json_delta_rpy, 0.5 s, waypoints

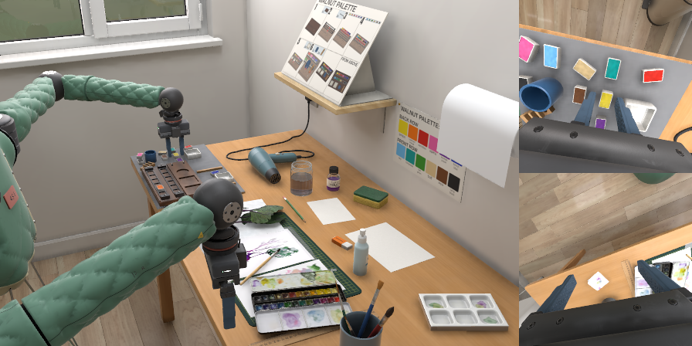R 608 -607 191, 0 0 -100, 0 100 0, 110. L 627 517 27, 0 0 -100, 99 11 0, 35. Base. Camera 483 -1450 857, 21 88 -43, 97 -24 -2

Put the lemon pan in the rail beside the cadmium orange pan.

{"right": {"position": {"x": 0.0, "y": 0.1, "z": 0.1}, "rotation": {"roll": 0.1, "pitch": 0.0, "yaw": 0.0}}, "left": {"position": {"x": -0.3, "y": -0.1, "z": -0.2}, "rotation": {"roll": 0.0, "pitch": -0.3, "yaw": 0.0}, "grip": 0.00}}
